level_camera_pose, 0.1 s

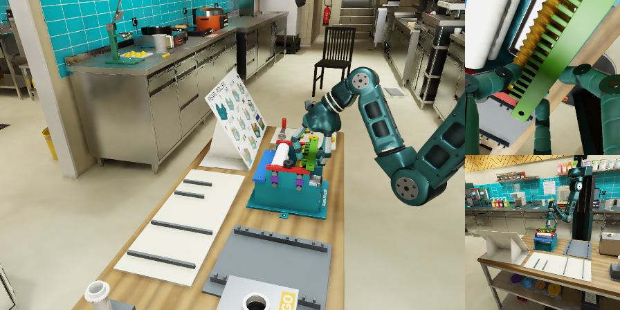R 213 444 814, -12 99 4, 95 13 -28, 44, tips 0 -34 153, 25 14 151, -24 14 151. Base. Camera 603, -1 47 88, 100 3 0
R553611453488599504595513472044t500500500i500500500m500500500 B500500500

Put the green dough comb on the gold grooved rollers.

R553612453488599504595513472029t500512497i493496498m509495497
